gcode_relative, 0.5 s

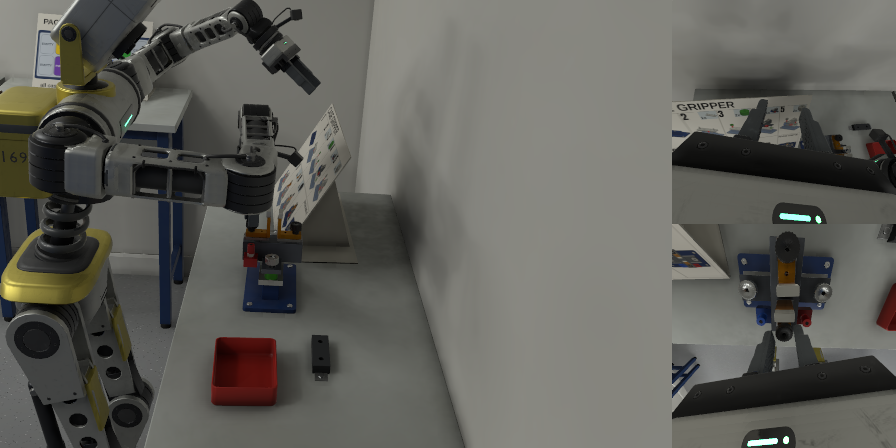R 347 56 167, 0 0 -100, 26 -97 0, 27. L 462 297 390, 75 -18 -64, -24 -97 0, 45. Base. Camera 391 -1369 821, 8 90 -42, 100 -5 8

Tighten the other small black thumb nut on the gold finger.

T1 G91 G1 X0.2 Y0.0 Z-5.9 A-0.1 B0.0 C51.4 S27.4
